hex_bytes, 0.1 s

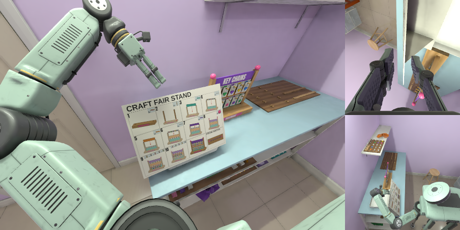R -57 184 390, 63 75 -20, -35 50 80, 30. Base. Head -21 42. Camera 550, 0 66 75, 100 0 0

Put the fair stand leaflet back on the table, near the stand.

8187FF806800800800C0F800800800800800
